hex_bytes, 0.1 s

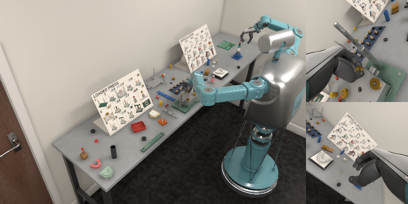R 741 1091 2046, 0 100 0, -75 0 66, 29, tips 15 25 124, 23 69 125, 7 69 125. L 258 1302 1679, 0 100 0, 46 0 -89, 12, tips 18 -34 123, 24 -62 124, 4 -61 124. Base. Camera 1388, 0 64 76, 100 0 0

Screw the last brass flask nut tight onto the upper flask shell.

800800800800800800B2A8008008008008008008008008007F68018007FF8018DCFFF800800800800800800800800800800800800
